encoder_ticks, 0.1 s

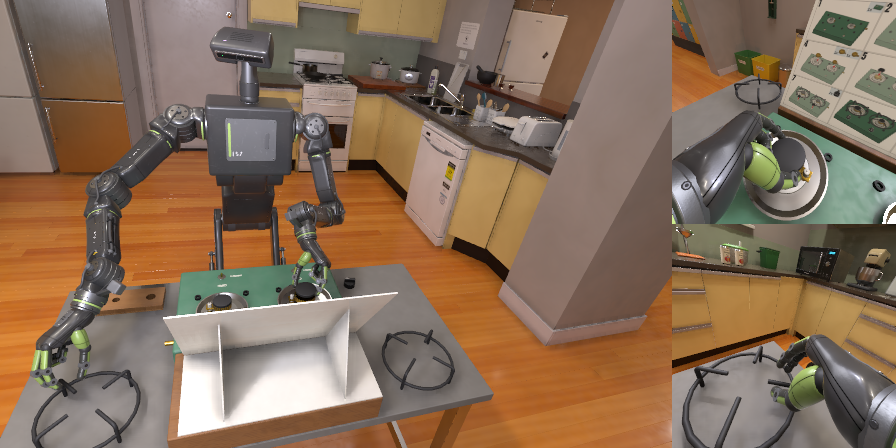R joints 57 38 -65 52 13 -40 105, 716 -420 80, 52 11 -85, 56 -80 24, 29, tips 15 25 125, 24 69 125, 6 69 125, -10 40 66, -21 39 60. L joints 20 14 -32 110 -13 -81 97, 545 115 118, 49 -41 -77, -64 -77 0, 35, tips 16 -13 124, 15 -81 125, 6 -45 62, -10 -43 56, -22 -41 51. Torso joints 425. Camera 1334 -94 799, -82 28 -50, 26 96 11
2694,2484,1311,2644,2194,1593,3237,29,15,25,125,24,69,125,6,69,125,-10,40,66,-21,39,60,2272,2207,1688,3301,1903,1131,3151,35,16,-13,124,15,-81,125,6,-45,62,-10,-43,56,-22,-41,51,425

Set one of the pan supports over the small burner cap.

2691,2455,1313,2589,2179,1624,3242,23,15,27,125,24,67,125,6,66,125,-10,40,65,-21,39,59,2268,2206,1689,3302,1901,1130,3153,20,17,-29,122,16,-66,124,6,-44,63,-11,-43,56,-22,-41,51,425
